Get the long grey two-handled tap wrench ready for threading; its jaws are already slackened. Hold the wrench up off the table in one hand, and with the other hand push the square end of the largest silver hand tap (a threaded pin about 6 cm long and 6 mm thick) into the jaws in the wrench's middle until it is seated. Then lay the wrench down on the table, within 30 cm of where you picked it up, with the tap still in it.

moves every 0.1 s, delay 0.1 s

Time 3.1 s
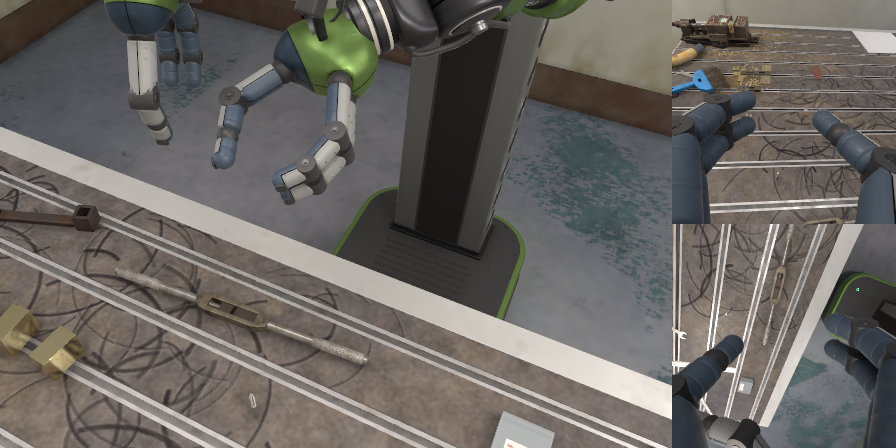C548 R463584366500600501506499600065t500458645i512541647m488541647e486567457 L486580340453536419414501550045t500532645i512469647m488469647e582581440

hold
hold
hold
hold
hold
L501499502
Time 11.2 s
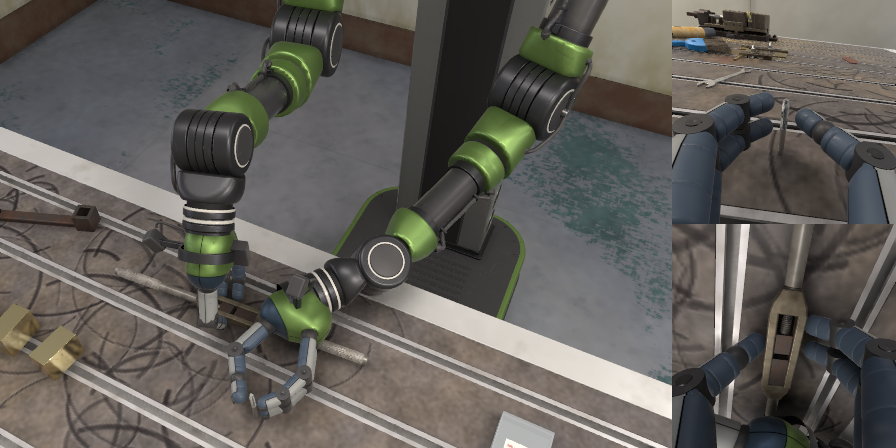C548 R464667364500600500513500599030t500477645i512524647m488523647e489627463 L478660329463505407407500537017t500518646i512484647m488484647e573632434

Rt500499500m500495500 Lt500495500i500505500m500505500
Rm500495500
Rm500498500 Lt500495500i500506500m500506500
Rt500512496i500491497m500492497 Lt500495500i500506500m500506500
Rt500524490i500482494m500483493 Lt500495500i500506500m500506500
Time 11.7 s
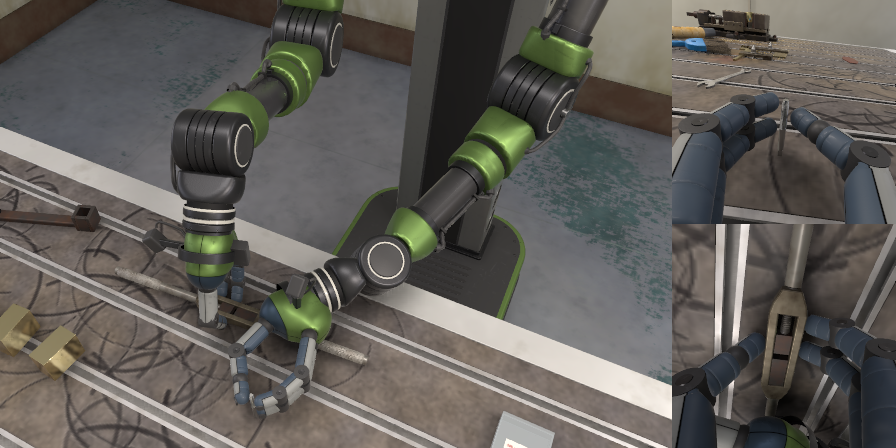C548 R464667364500600500513500599028t500476645i512524647m488518647e489627463 L478660329463505407407500537008t500513646i512488647m488488647e573632434

Rt500532483i500475490m500476489 Lt500495500i500506500m500506500
Rt500530485 Lt500498499i500502499m500502499
Lt500495497i500504497m500504497
Rt500528486i500476491m500476489 Lt500493496i500505497m500505497
hold
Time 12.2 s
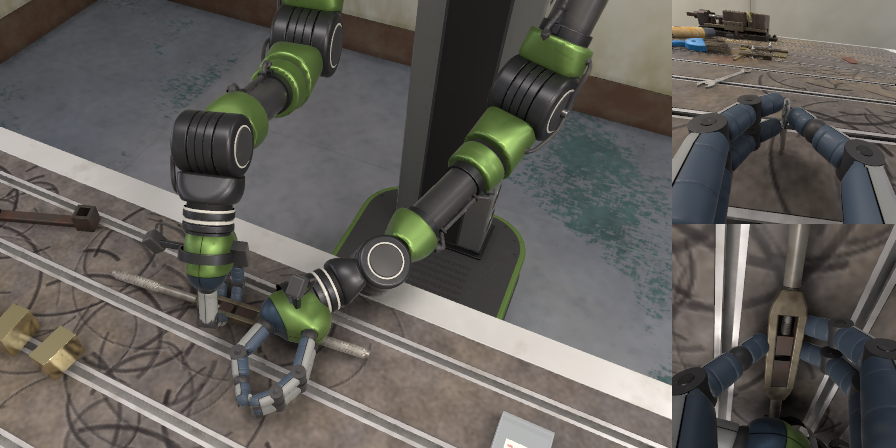C548 R464667364500600500513500599022t500480644i512522646m488517646e489627463 L478660329463505407407500537002t500511646i512491647m488491647e573632434

Lt500493497i500506498m500506498
hold
Lt500494498
hold
hold
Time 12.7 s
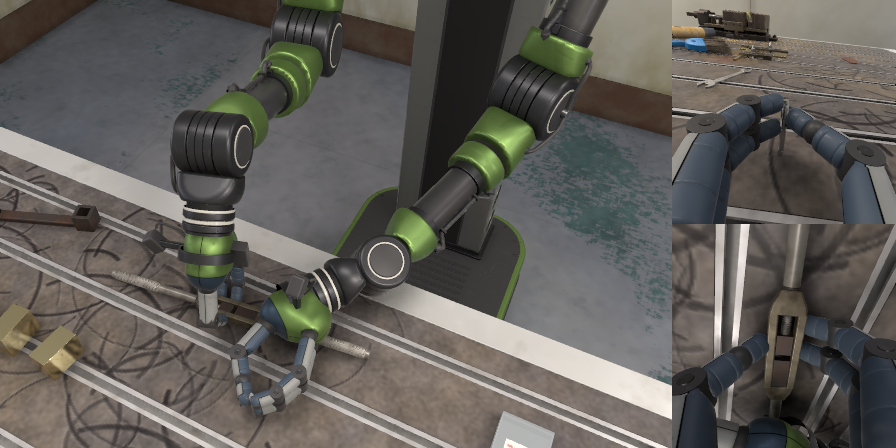C548 R464667364500600500513500599022t500480644i512522646m488517646e489627463 L478660329463505407407500537001t500510645i512492647m488491647e573632434

L502489509499504500500
R501498501 L505478517499509500500
R501489500499498500500 L508468528500515500500
R502479498499495500500 L511465535500520499500
R504473494499488501500 L512468540500524498500
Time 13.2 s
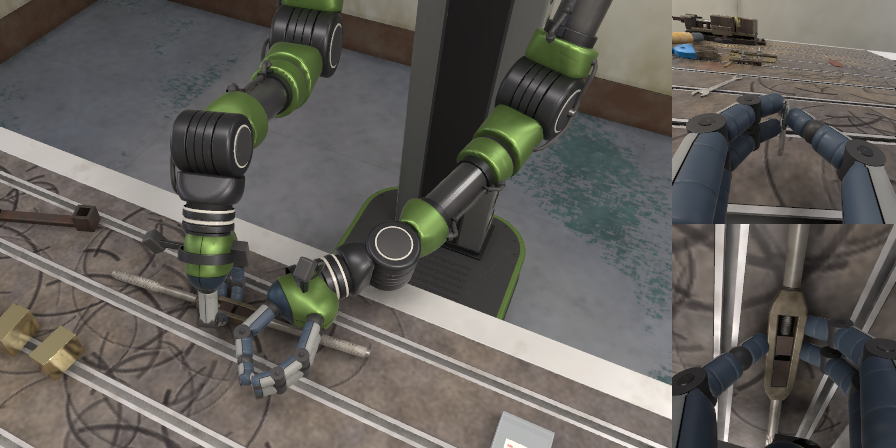C548 R464666364500600500512500599022t500480644i512522646m488517646e489627463 L479653335452504412412500548001t500510645i512492647m488491647e579636439

R505472490499482501500 L513474541500526498500
R506476488500477500500 L512480541500527498500
R506479486500475500500 L511483539500528499500
R507482486500474500500 L509485538500528499500
R507484486500474500500 L506485536499528499500
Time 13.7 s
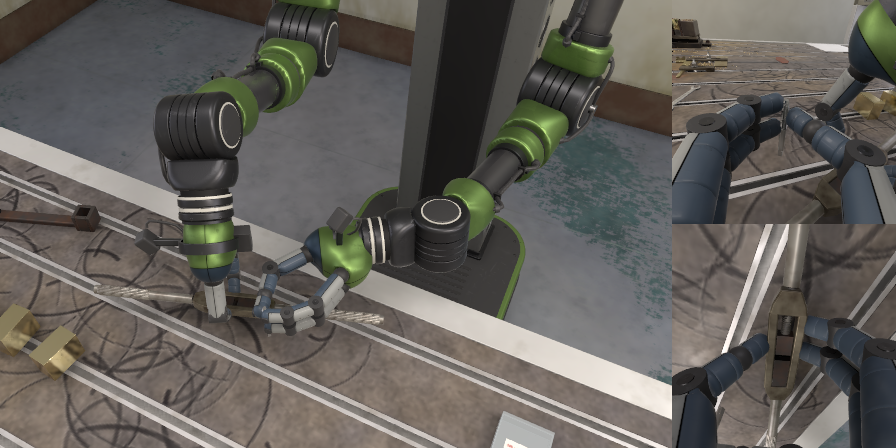C548 R466657360500600500484500599022t500480644i512522646m488517646e487623458 L483645351425506434434501575001t500510645i512492647m488491647e588639444

R506486487500475500500 L496487531499527499500
R505487489500479500500 L486489524500525499500
R504491493499485500500 L477492512500518500500
L473496501500511500500
L476500496
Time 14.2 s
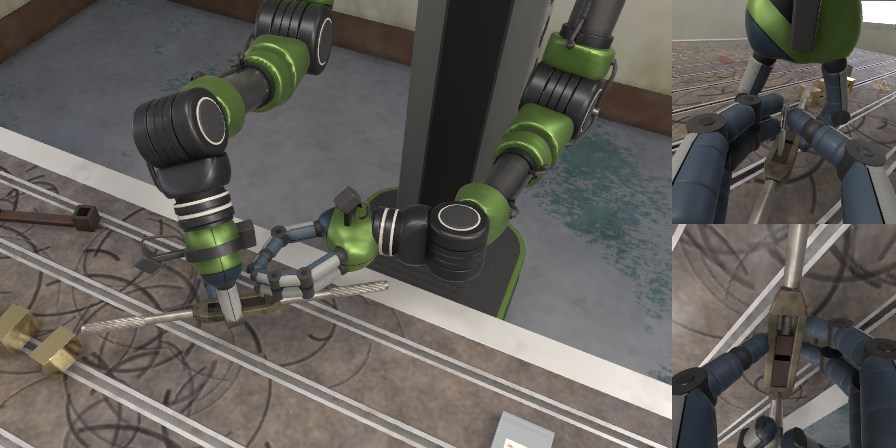C548 R468654355499600500461500592022t500480644i512522646m488517646e485619453 L479641359410507457457502590001t500510645i512492647m488491647e586637440

L482503496
L490503498
L496502499
Rt500527487m500475489
hold
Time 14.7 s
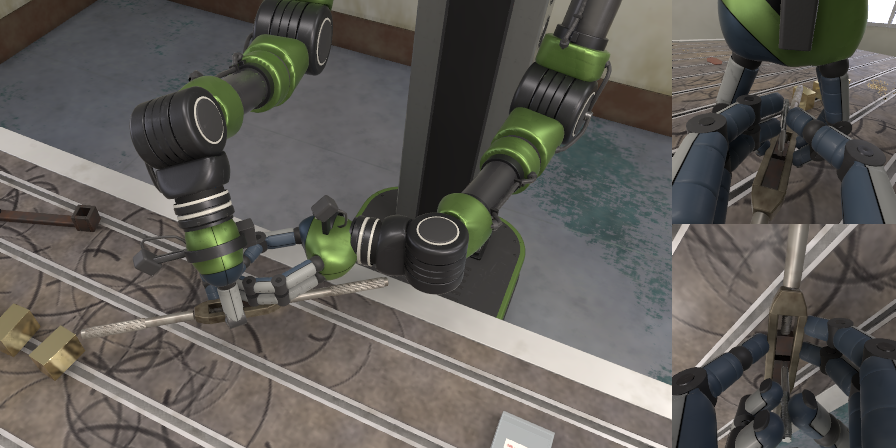C548 R468653355500600499459500591022t500480644i512522646m488517646e485619452 L473642357409506459459502591001t500510645i512492647m488491647e581635435

hold
L500499501500496500500
L500499502500491500500
L499499502500487500500
L499499503499487501500
L500499502499490501500
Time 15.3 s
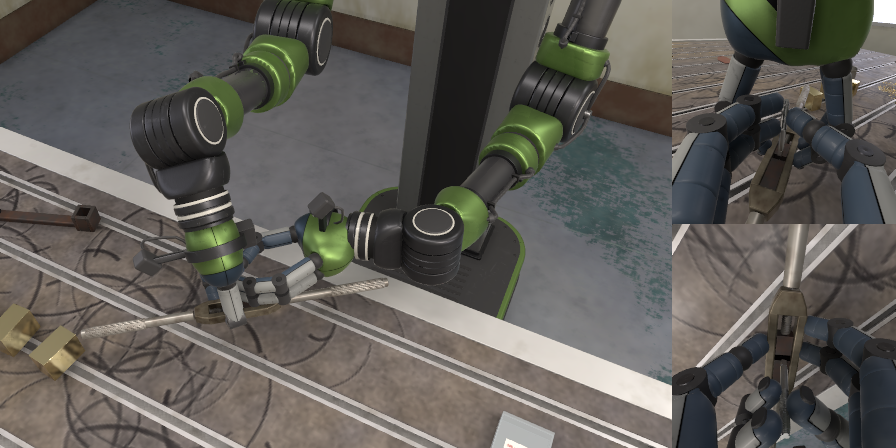C548 R468653355500600499459500591022t500480644i512522646m488517646e485619452 L472643357413507452452502588001t500510645i512492647m488491647e582636437

L500501502
hold
hold
hold
hold
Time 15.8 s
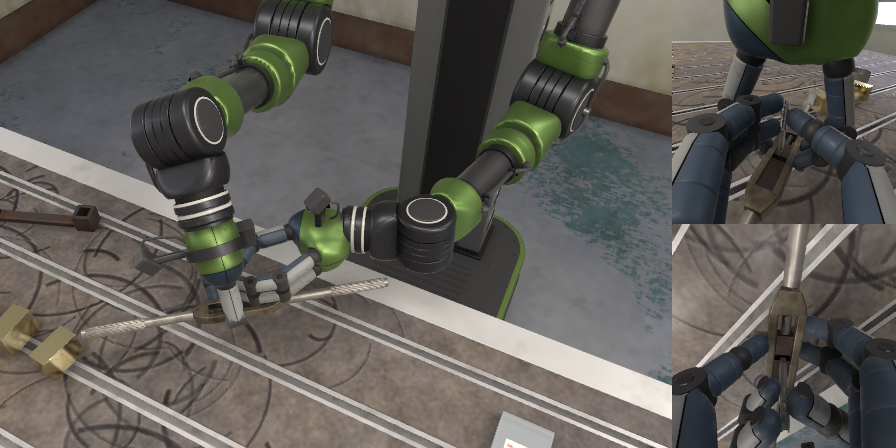C548 R468653355500600499459500591022t500480644i512522646m488517646e485619452 L472643357416506446446503584001t500510645i512492647m488491647e583637440

L501500502500497500500
L501500502500494500500
hold
hold
hold
hold
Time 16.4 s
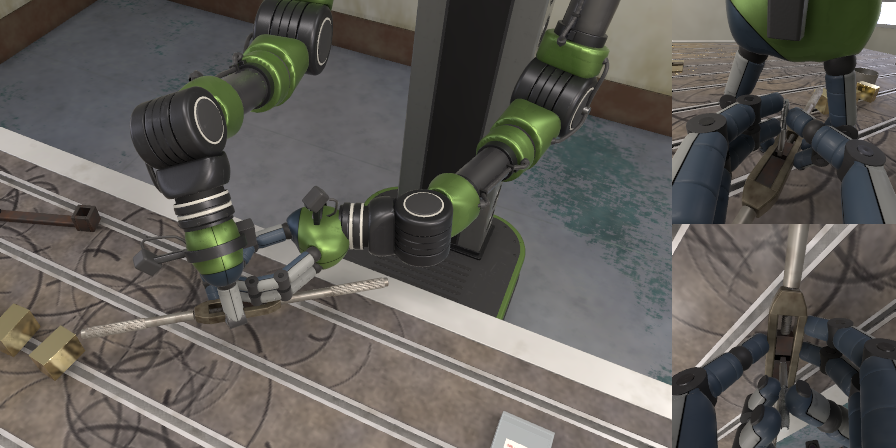C548 R468653355500600499459500591022t500480644i512522646m488517646e485619452 L472643357419506442442502581001t500510645i512492647m488491647e584638442

L501499501
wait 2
Lt500495498i500507497m500507497
L501500501
L501502501
L501503501
L501503501
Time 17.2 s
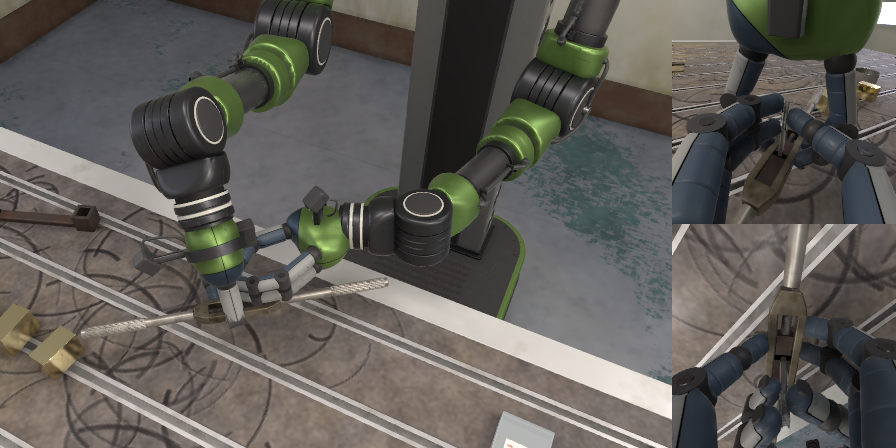C548 R468653355500600499459500591022t500480644i512522646m488517646e485619452 L473644357419506441442502581001t500510645i512492647m488492647e584638442

hold
hold
hold
Rt500527488i500475490m500474488
hold
hold
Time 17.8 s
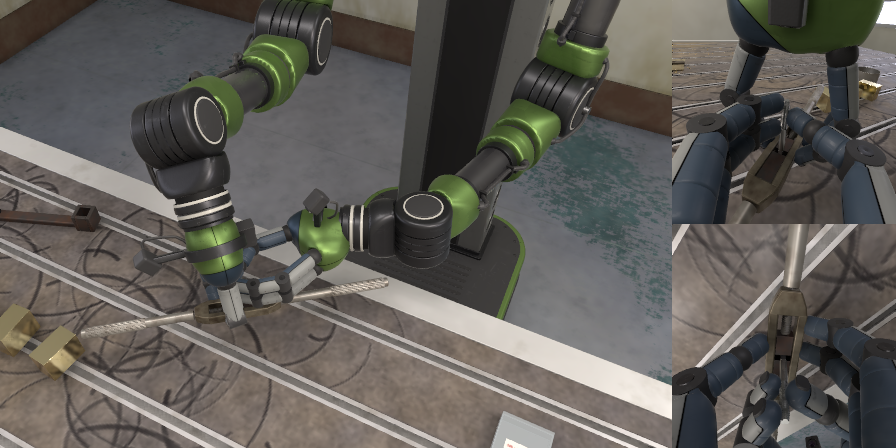C548 R468653355500600499459500591022t500480644i512522646m488517646e485619452 L473644357419506441441503581001t500510645i512492647m488492647e584638442

hold
L501500501
L501501501
L501502501
L501503501
L501503501
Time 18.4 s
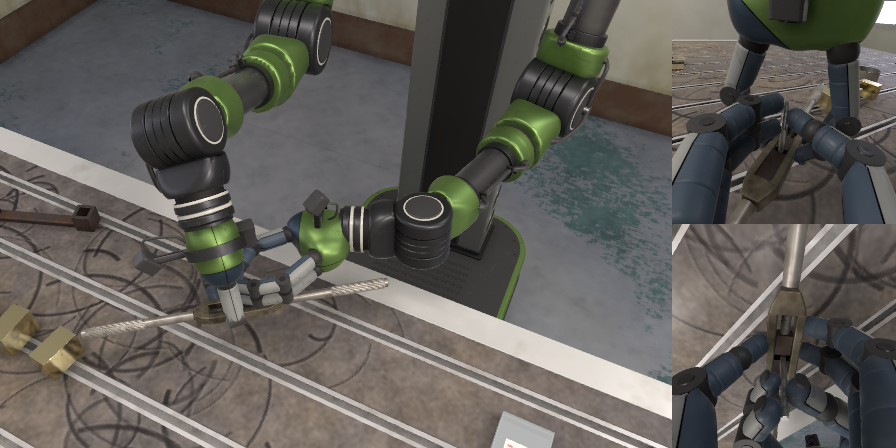C548 R468653355500600499459500591022t500480644i512522646m488517646e485619452 L473645357419506441441503581001t500510645i512492647m488492647e584638442

L501504501
L501504501
hold
R501495501500500500500
hold
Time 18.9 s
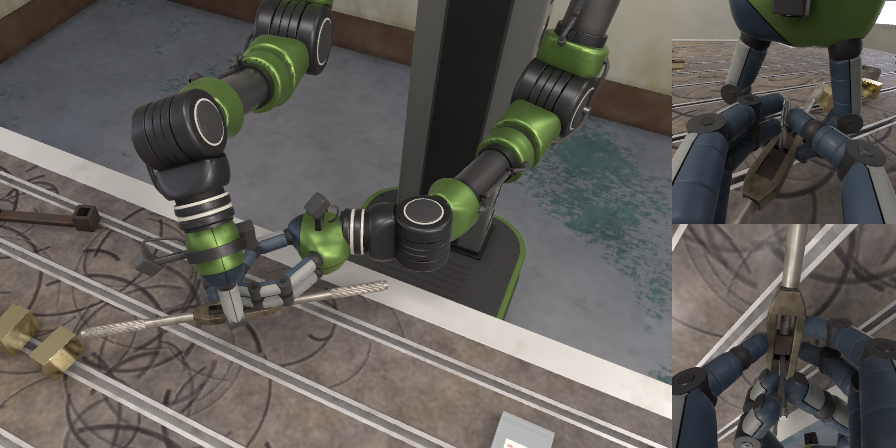C548 R468654355500600500459500591022t500480644i512522646m488517646e485619453 L473646357419505441441502581001t500510645i512492647m488492647e584638442

hold
L500500501
L500498501
L500497501
L500496502
hold
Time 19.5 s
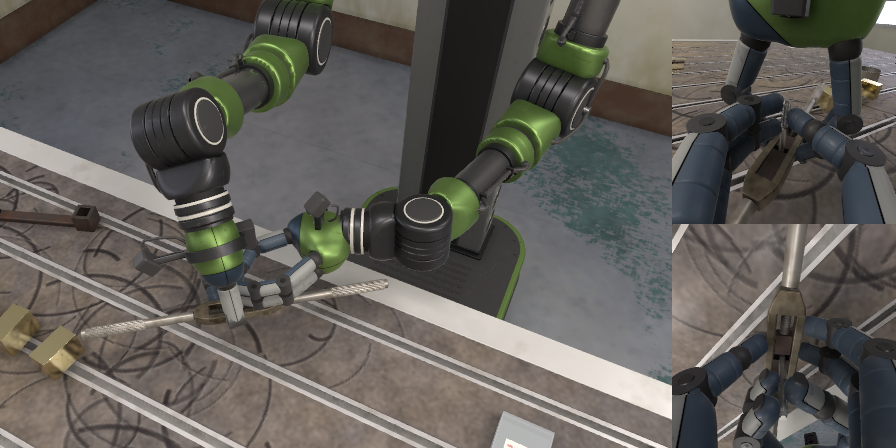C548 R468653355500600499459500591022t500480644i512521646m488517646e485619452 L473645357419506441441502581001t500510645i512492647m488492647e584638442

R500497501 L500497501
hold
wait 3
R501498501 L501500501
L501501501
L501503501
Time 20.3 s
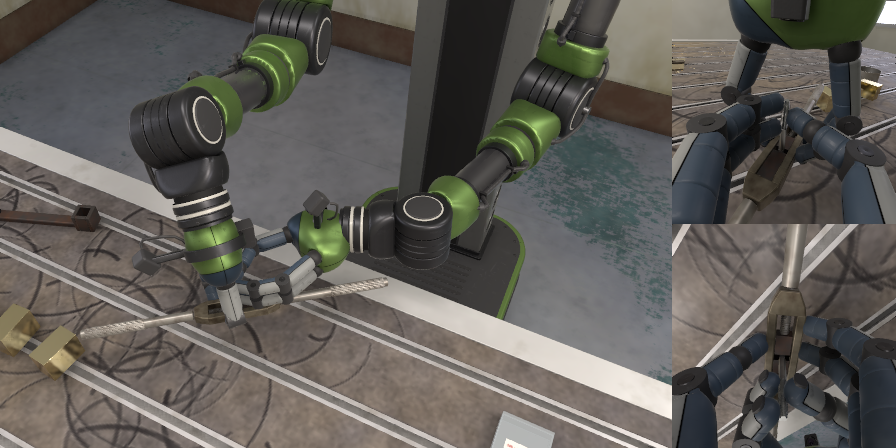C548 R468653355500600499459500591022t500480644i512522646m488517646e485618452 L473645357419506441441503581001t500510645i512492647m488492647e584638442

L501504501
L501504501
L501504501
hold
hold
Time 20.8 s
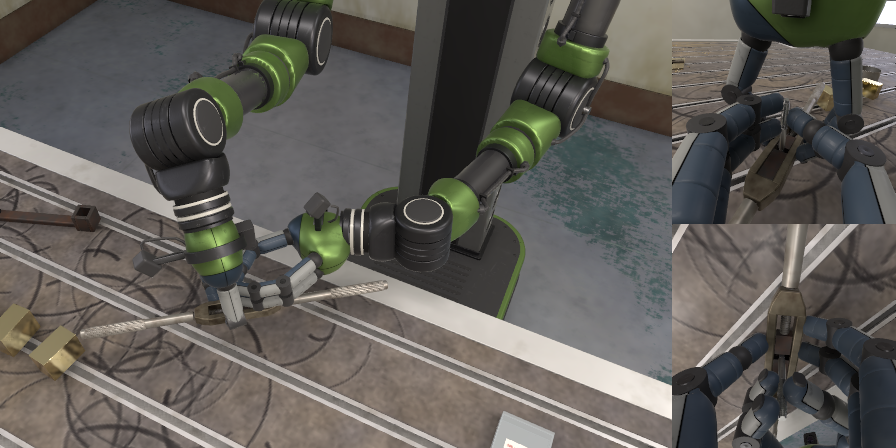C548 R468654355500600500459500591022t500480644i512521646m488517646e485619452 L473646357419505441442502581001t500510645i512492647m488492647e584638442

hold
Lt500496499i500505498m500505498
Lt500499499i500502499m500502499
Lt500501500i500499500m500499500
Lt500502500i500498500m500498500
Lt500503500i500496500m500496500
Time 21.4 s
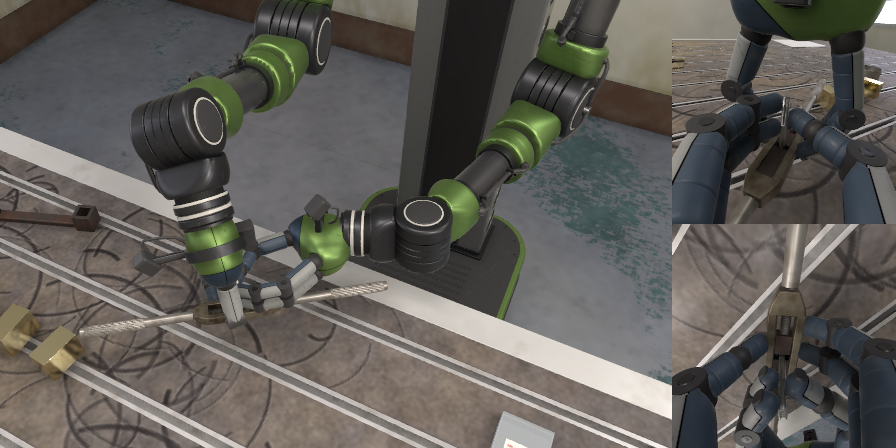C548 R468653355500600499459500591022t500480644i512522646m488517646e485619452 L473647357419506441441502581003t500512645i512491647m488491647e584638442

Lt500504500i500496500m500496500
Lt500502500
Lt500501500i500497500m500497500
Lt500501500
hold
L502497502
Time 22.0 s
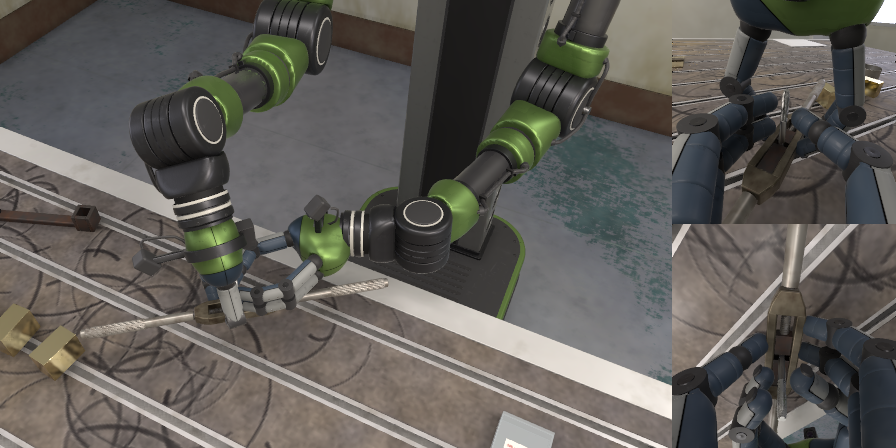C548 R468653355500600499459500591022t500480644i512521646m488517646e485618452 L473647357419506441442503581012t500515645i512486647m488486647e584638442

L505496505
L511496509
L522495516
R501498502500501500500 L532495523
R500501504500505500500 L541491529
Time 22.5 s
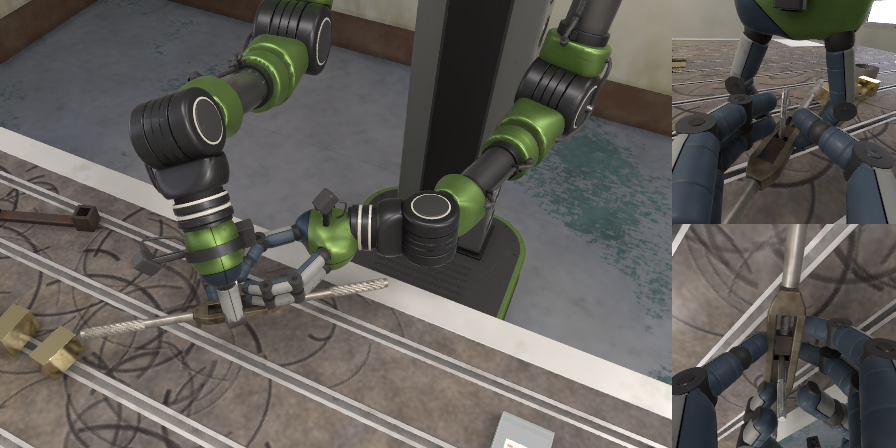C548 R468653355500600500459500591022t500480644i512521646m488517646e485618452 L476646360419506441441503581013t500516645i512486647m488486647e586639444

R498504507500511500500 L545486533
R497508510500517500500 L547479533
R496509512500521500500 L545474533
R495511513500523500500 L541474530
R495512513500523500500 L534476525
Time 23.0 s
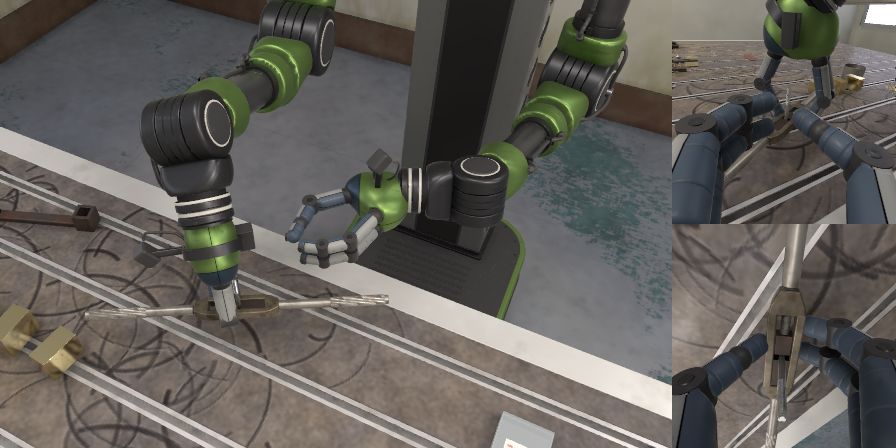C548 R467657358500600500478500598022t500480644i512521646m488517646e487622456 L495639373419506441442503581013t500516645i512486647m488486647e601642461

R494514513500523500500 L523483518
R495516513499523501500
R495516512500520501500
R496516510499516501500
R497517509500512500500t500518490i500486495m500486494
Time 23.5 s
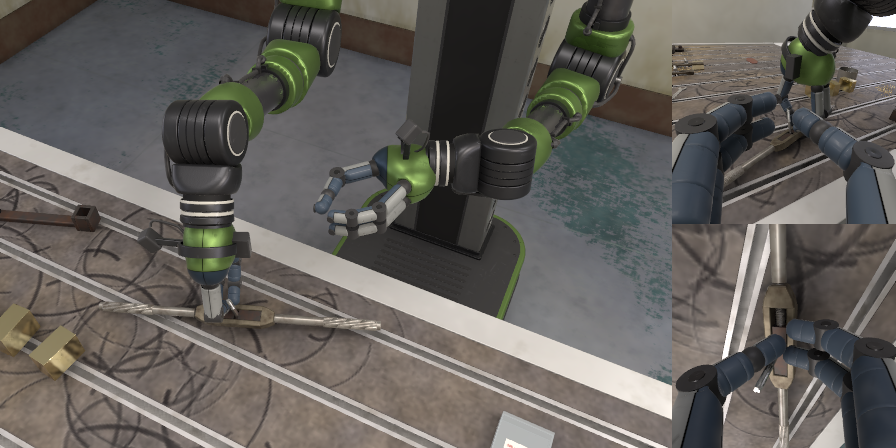C548 R465662362500600500505500600000t500497637i512505640m488502640e489626461 L500635377419506441441503581013t500516645i512486647m488486647e604642466

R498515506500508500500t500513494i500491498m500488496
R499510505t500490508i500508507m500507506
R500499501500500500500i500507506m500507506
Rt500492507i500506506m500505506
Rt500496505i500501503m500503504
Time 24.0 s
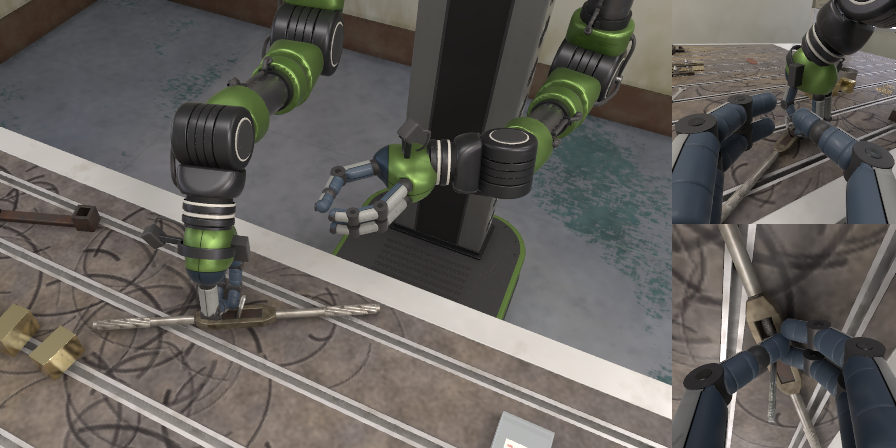C548 R464664364500600499513501599000t500494642i512509646m488504644e489627463 L500634377419506441441503581013t500516645i512486647m488486647e604642466

Rt500498503i500497501m500501503
Rt500502501i500495500m500500502
Rt500501500i500498499m500502501 Lt500502500i500498500m500498500
R499499501t500497500i500503500m500506501 L495503500501497502500t500505500i500495500m500495500
R497490501t500485501i500515501m500517502 L488509499502492504500
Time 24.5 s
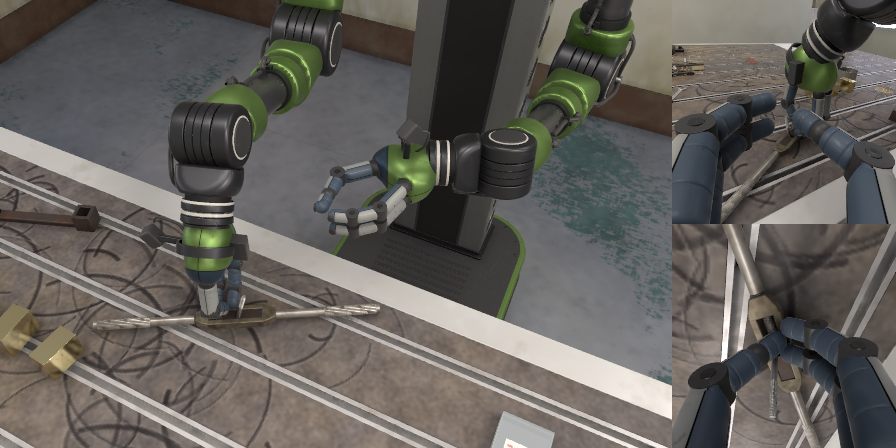C548 R464664363500600499512501599000t500493645i512506646m488504645e489627463 L500635377419505441441502581016t500517645i512484647m488484647e604642466

R488477500501500500500t500477501i500524501m500524502 L480515499504486508500
R478464500t500476500i500523500m500525501 L475519499505482510500
R469460499501500500500m500517500 L473522499506480511500
R466464499 L471524498506479511500
R472474499t500497500 L473524497505480510500
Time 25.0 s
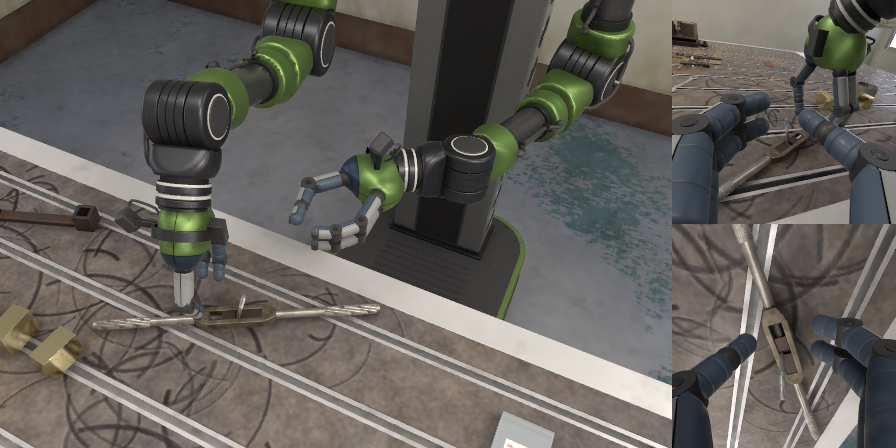C548 R456653363500600500512500599047t500467645i512532647m488532647e485623458 L491641376433500426426489566022t500521645i512481647m488481647e604642465

L475524496505482509500
R492493500 L477522495505484508500
L477523494504486507500
L475526490504488506500
L477527487503490504500
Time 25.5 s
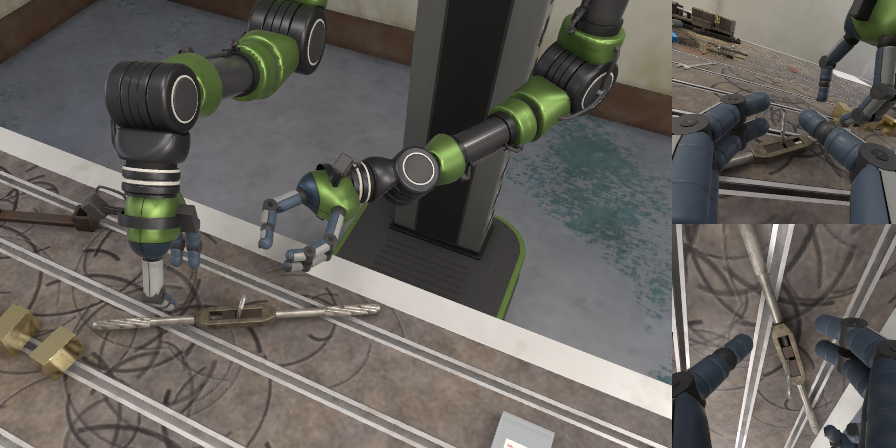C548 R452649362500600500512500599050t500466645i512533647m488533647e482621457 L482650373450498413416477549023t500521645i512481647m488481647e596642460

L481524486
L487518488501496501500
L491513490
L494509493
hold
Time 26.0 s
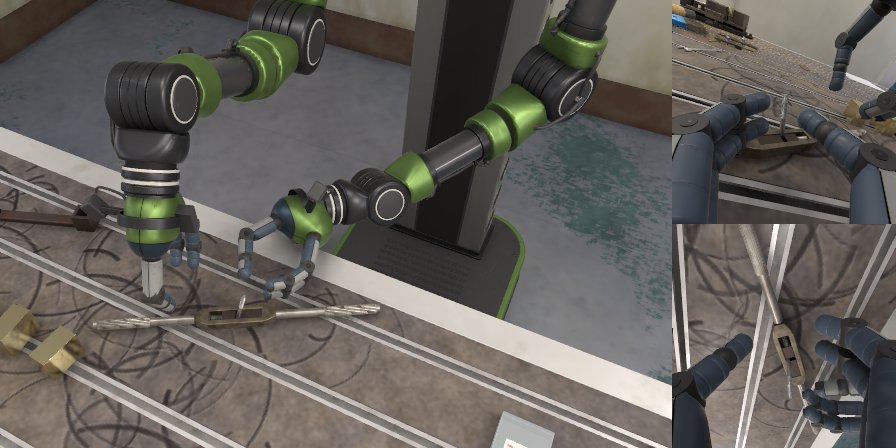C548 R451649362500600500512500599050t500466645i512533647m488533647e482621457 L476657368456499410413475543023t500521645i512481647m488481647e588641455

hold
L500500499
hold
hold
hold
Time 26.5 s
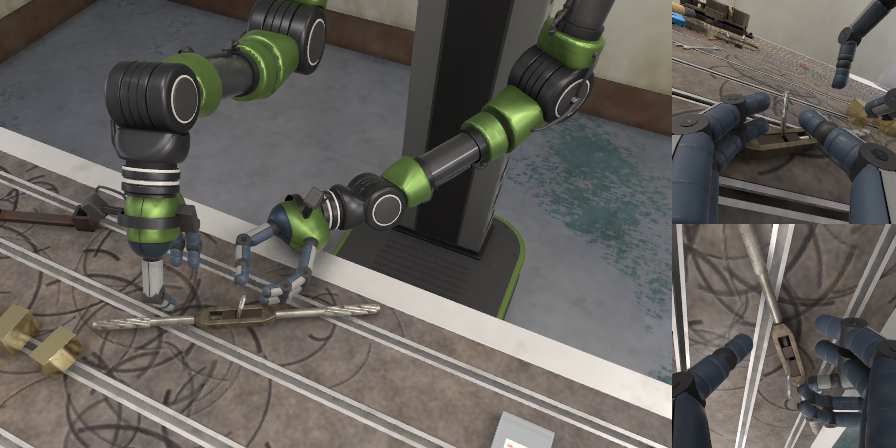C548 R451649362500600501512499599050t500466645i512533647m488533647e482621457 L476658367456499410413475543023t500521645i512481647m488481647e586640454

L498500498t500499500i500502500m500502500
L496500494t500496499i500504499m500504499
L494501490t500499500i500502500m500502500
L493500488t500496499i500504499m500504499
L493501488t500499500i500501500m500501500
L493501489t500496499i500503499m500503499
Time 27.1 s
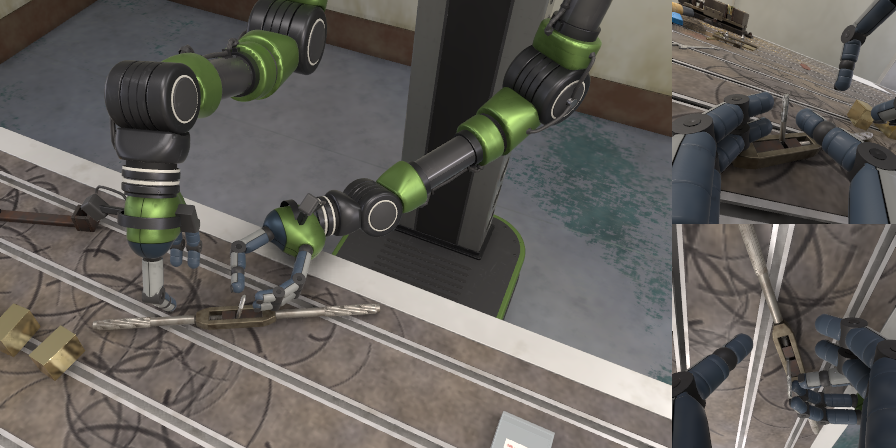C548 R451650362500600501512499599050t500466645i512533647m488533647e482621457 L473659364456499410413474543016t500517645i512484646m488484646e583639451

Lt500500501i500499500m500499500
Lt500501501
L500499499
hold
hold
hold
